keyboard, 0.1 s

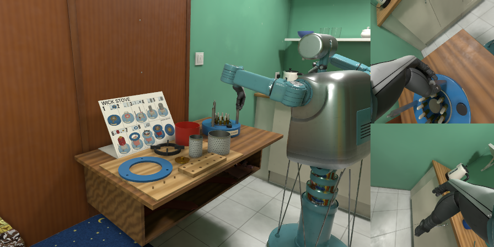R 888 254 1854, 0 100 0, -12 0 99, 96, tips 15 -12 123, 21 106 124, 4 106 125. L 334 368 1590, -22 93 -31, -53 -37 -76, 13, tips 16 -31 124, 21 -60 125, 4 -59 126. Base. Camera 538, 0 29 96, 100 -2 0

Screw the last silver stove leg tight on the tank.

L> e11 x13
